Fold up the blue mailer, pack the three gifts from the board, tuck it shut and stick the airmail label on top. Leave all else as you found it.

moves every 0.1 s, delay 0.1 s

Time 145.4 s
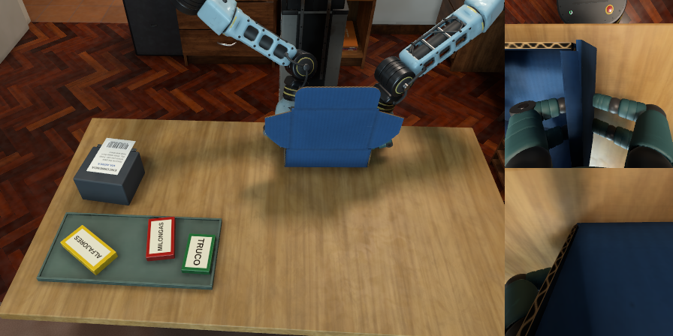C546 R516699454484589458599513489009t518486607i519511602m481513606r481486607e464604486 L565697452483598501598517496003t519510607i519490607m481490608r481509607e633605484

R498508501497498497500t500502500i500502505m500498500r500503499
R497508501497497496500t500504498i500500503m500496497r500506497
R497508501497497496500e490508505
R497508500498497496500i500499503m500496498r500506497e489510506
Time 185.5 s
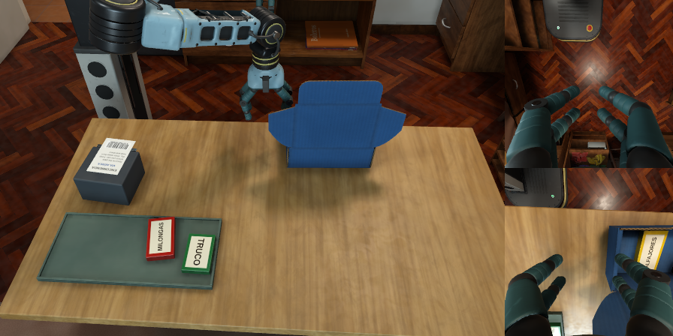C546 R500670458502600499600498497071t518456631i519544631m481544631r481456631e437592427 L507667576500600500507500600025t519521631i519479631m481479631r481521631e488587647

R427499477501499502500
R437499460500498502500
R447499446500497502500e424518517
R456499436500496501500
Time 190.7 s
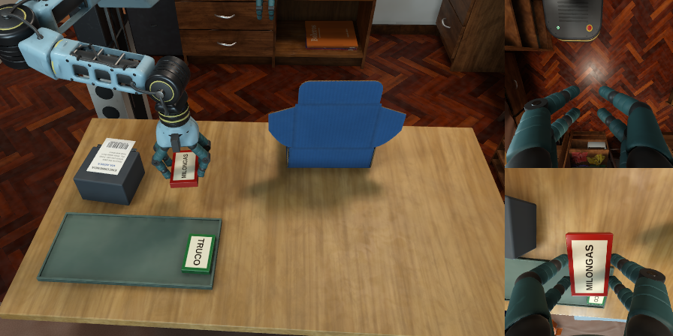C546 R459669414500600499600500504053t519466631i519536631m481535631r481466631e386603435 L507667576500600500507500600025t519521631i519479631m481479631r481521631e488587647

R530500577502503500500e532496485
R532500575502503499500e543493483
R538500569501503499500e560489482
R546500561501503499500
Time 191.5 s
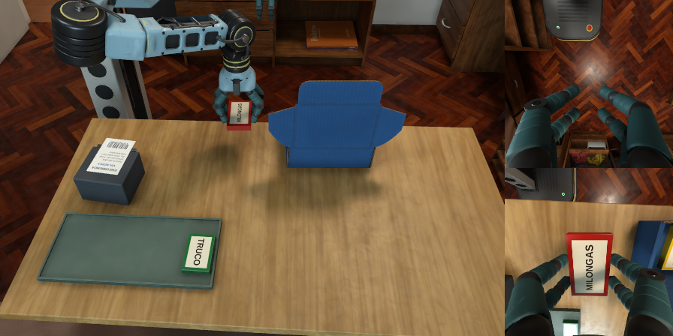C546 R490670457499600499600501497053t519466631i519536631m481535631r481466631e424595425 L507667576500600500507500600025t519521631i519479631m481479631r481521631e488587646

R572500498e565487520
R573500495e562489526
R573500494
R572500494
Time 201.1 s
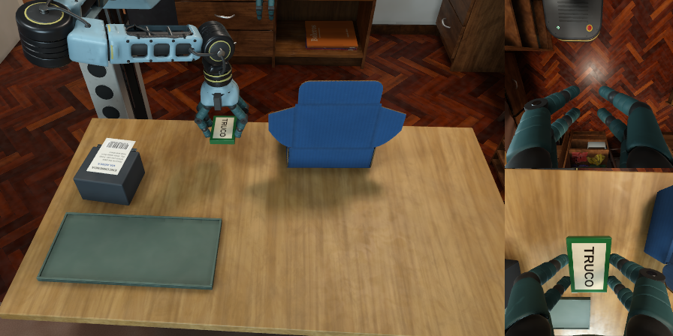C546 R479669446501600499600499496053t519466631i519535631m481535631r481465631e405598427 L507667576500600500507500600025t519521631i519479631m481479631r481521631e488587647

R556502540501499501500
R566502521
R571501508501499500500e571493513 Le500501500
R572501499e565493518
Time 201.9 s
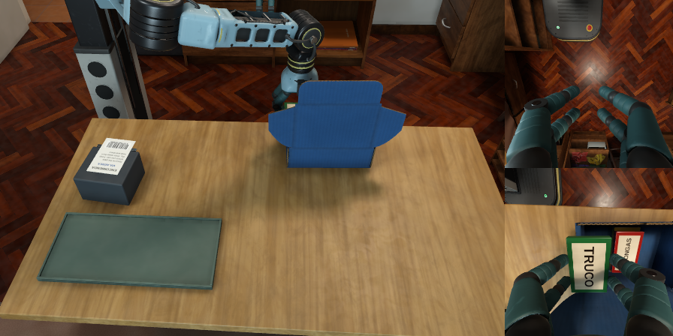C546 R525670455499600500600501497053t519466631i519535631m481535631r481465631e452595432 L507667576500600500507500600025t519521631i519479631m481479631r481521631e488587647

R552500497
R532500499
hold
R503500501
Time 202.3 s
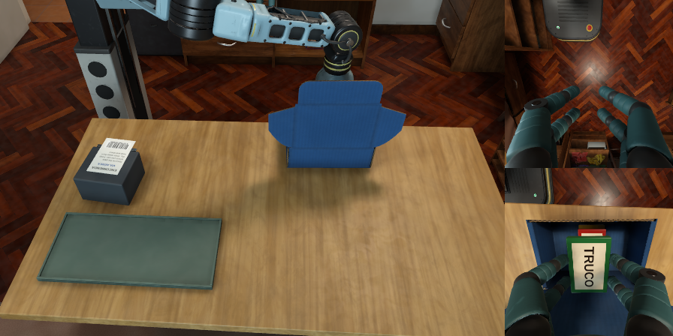C546 R542671453499600500600501497053t519466631i519535631m481535631r481465631e468597444 L507667576500600500507500600025t519521631i519479631m481479631r481521631e488587647

hold
R499500501500500499500
hold
hold
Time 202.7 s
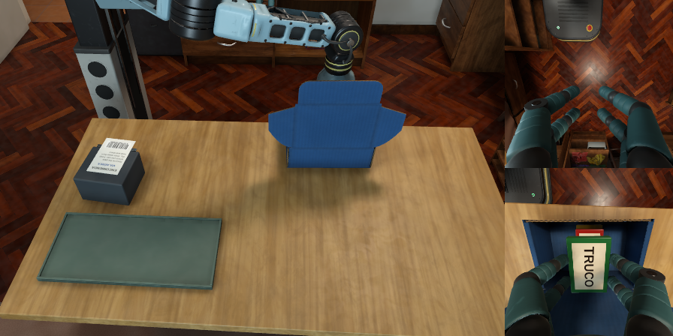C546 R543671453500600500600500497053t519466631i519535631m481535631r481465631e469597444 L507667576500600500507500600025t519521631i519479631m481479631r481521631e488587647

R499511500
R499522499
R499530499
R499530499
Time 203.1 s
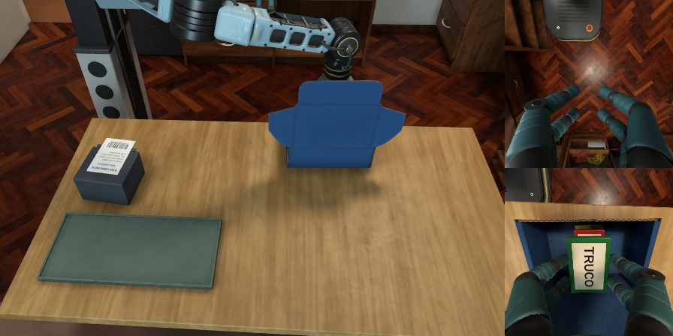C546 R543676453500600500600500497053t519466631i519535631m481535631r481465631e469599445 L507667576500600500507500600025t519521631i519479631m481479631r481521631e488587647

R498525500
R498519501t500505500i500492499m500492499r500509499
R498511500t500502500i500497500m500497500r500503500
Rt500499500i500501500m500501500r500499500
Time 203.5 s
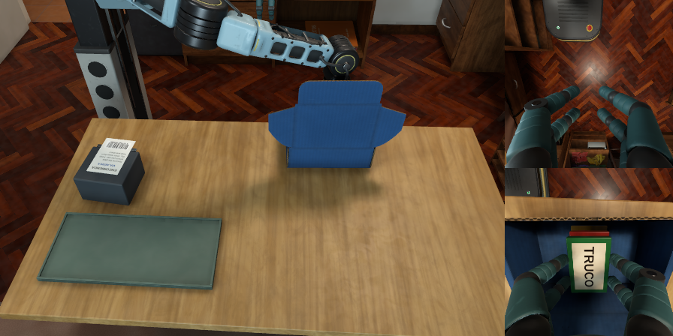C546 R543685453500600500600500497054t519465631i519535631m481535631r481465631e470603447 L507667576500600500507500600025t519521631i519479631m481479631r481521631e488587647

R499500500t500497500i500503500m500503500r500497500
Rt500495500i500505500m500505500r500495500
Rt500493500i500507500m500507500r500493500
R499499501t500495500i500505500m500505500r500495500
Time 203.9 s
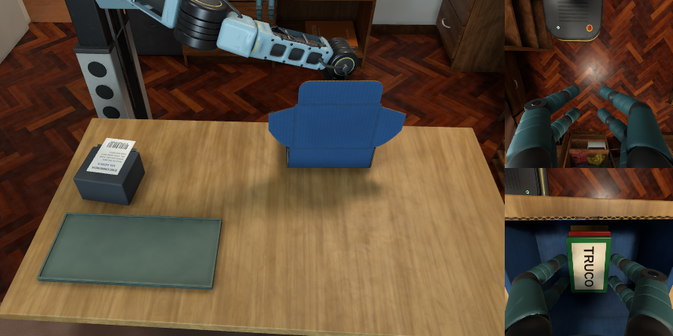C546 R543686453500600500600500497061t519462631i519539631m481538631r481462631e470604447 L507667576500600500507500600025t519521631i519479631m481479631r481521631e488587647

Ri500502500
hold
hold
R499484502i500501500r500499500e501491499
R498470505500499500500e497483495
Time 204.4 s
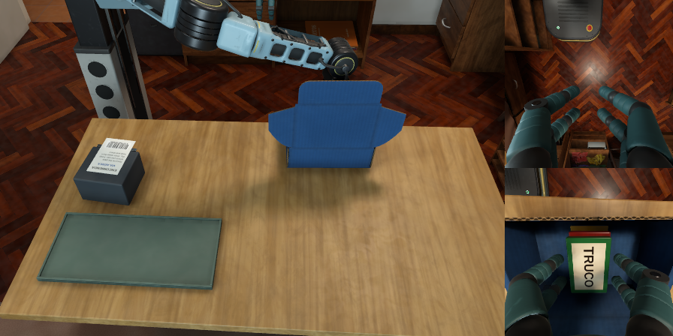C546 R543686453500600500600500497068t518458631i519542631m481542631r481458631e470604447 L507667576500600500507500600025t519521631i519479631m481479631r481521631e488587647

R494459514500492500500e496478492
R488458523500483500500t500501500i500499500m500499500r500501500
R482468533500472500500t500505500i500493500m500493500r500507500
R477481540500464501500t500504500i500496500m500496500r500504500
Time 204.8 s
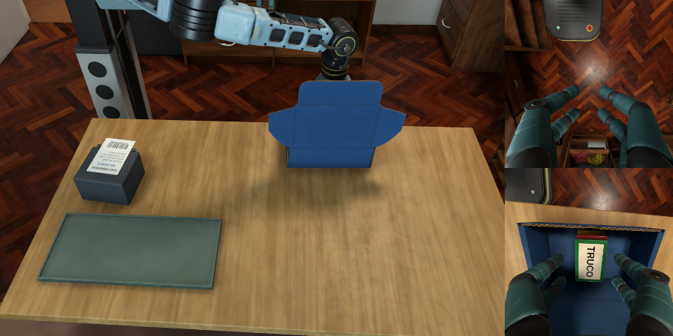C546 R541674457501600500600499506068t518458631i519543631m481542631r481458631e468597444 L507667576500600500507500600025t519521631i519479631m481479631r481521631e488587647

R474491544500459501500t500504500i500495500m500495500r500505500
R474495546500458501500t500503500
R473495546500458501500t500504500i500494500m500495500r500506500
R473495546501457501500i500496500m500497500r500504500e503495503
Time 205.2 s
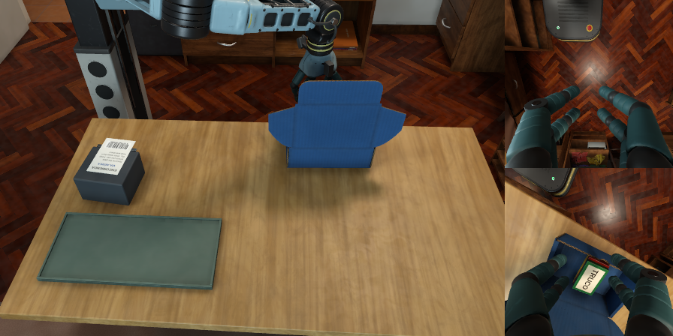C546 R534669471500600499587500550059t519463631i519537631m481537631r481463631e465595441 L507667576500600500507500600025t519521631i519479631m481479631r481521631e488587647

R473495546501457501500t500503500i500495500m500495500r500505500
R473496546501457500500t500504500m500497500
R474496546500458500500i500495499m500495499r500505499
R474495545500458500500t500504500i500495500m500495500r500505500
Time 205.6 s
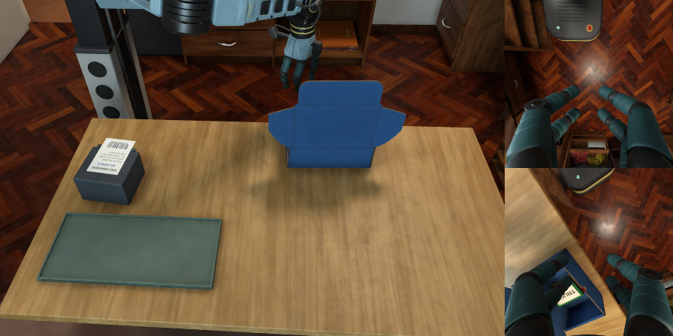C546 R525667488500600500550500587050t519466631i519533631m481533631r481467631e466593442 L507667576500600500507500600025t519521631i519479631m481479631r481521631e488587647

R474495545500458501500t500502500i500497500m500497500r500503500e512498512
R474496544501459501500t500505499i500493499m500492499r500507499e513497514
R477496539501464501500t500502500i500498500m500498500r500502500e514496516
R481497531500471501500t500505500i500492499m500493499r500507499
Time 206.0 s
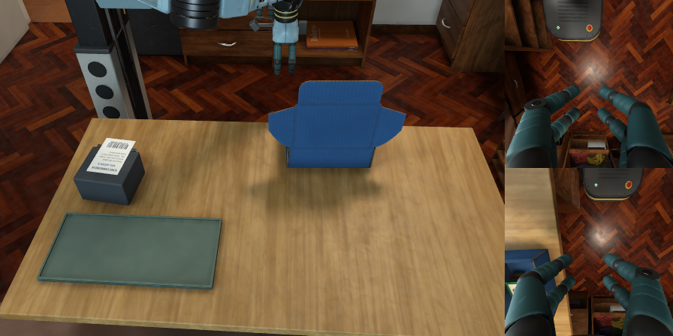C546 R516666504500600499501501600042t519470631i519528631m481528631r481472631e470592446 L507667576500600500507500600025t519521631i519479631m481479631r481521631e488587647

R488497519500482500500t500500501i500502501m500502501r500498501
hold
hold
R499500500i500502500m500502500r500498500
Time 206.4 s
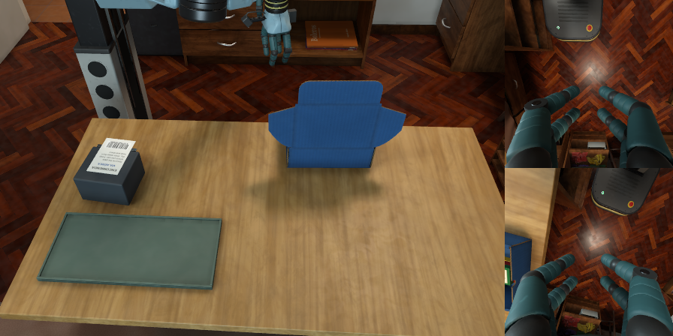C546 R512665512500600499474501596037t519473631i519526631m481526631r481474631e473591449 L507667577500600500507500600025t519521631i519479631m481479631r481521631e488587647

R499500500
hold
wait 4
B501501498
B502504494
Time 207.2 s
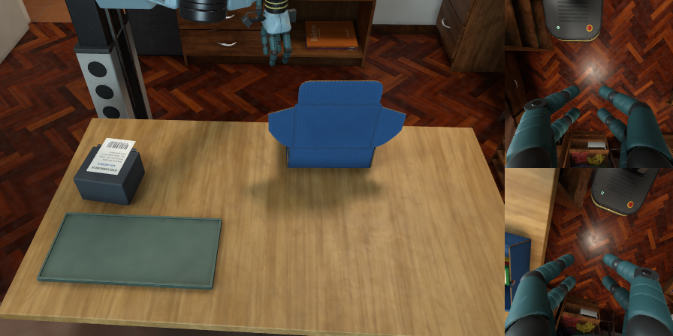C546 R511665512500600500474500597039t519472631i519528631m481528631r481472631e473591449 L507667576500600500507500600025t519521631i519479631m481479631r481521631e488587647

R499500500 B505508487
B508511480
B510515473
B512519466
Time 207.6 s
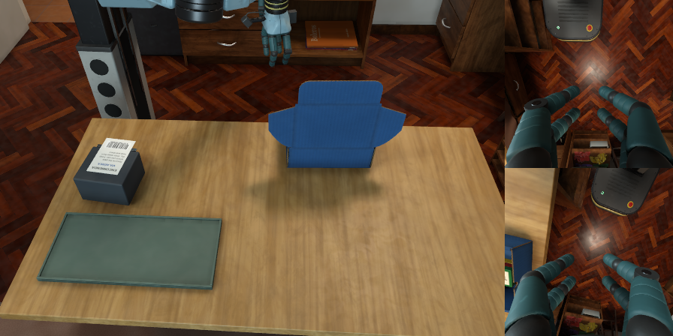C546 R512665511500600500477500597039t519472631i519528631m481528631r481472631e471592449 L509666575500600500511500599025t519521631i519479631m481479631r481521631e494587647

B515523459
B518526454
B520530448
B522532443
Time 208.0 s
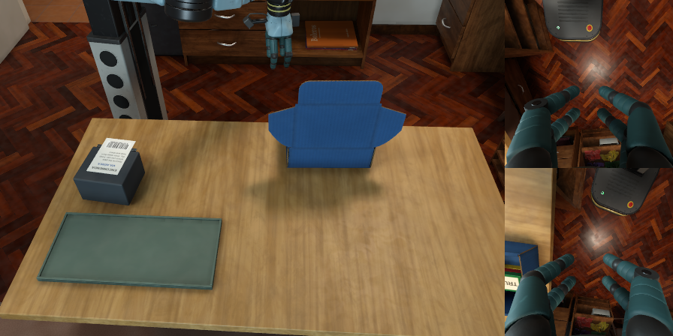C546 R513665508500600500489500599039t519472631i519528631m481528631r481472631e466592451 L519666572500600500523500597025t519521631i519479631m481479631r481521631e511587645

B525535438
B527537433
B528539428
B529541425
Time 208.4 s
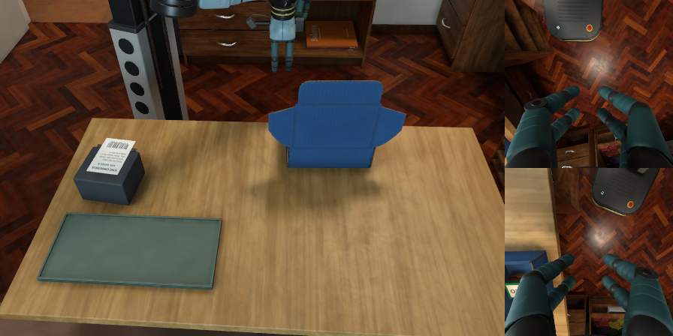C546 R515665503500600500508500600039t519472631i519528631m481528631r481472631e458592456 L532667565500600500540500592025t519521631i519479631m481479631r481521631e539587637

B531543423
B532544420
B533545418
B534546417
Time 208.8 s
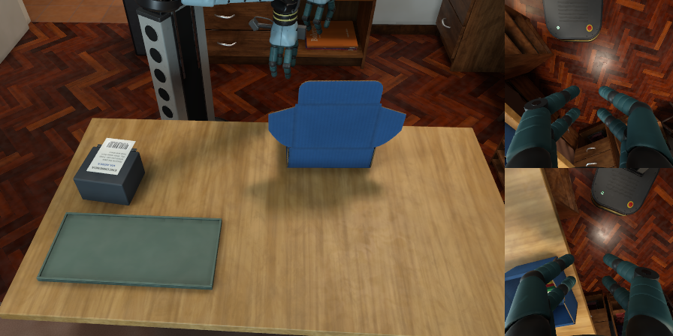C546 R516665496500600500531500595039t519472631i519528631m481528631r481472631e449592464 L547667552500600500561500580025t519521631i519479631m481479631r481521631e570587621

B534546416
B534546416
B534546416
B533546417
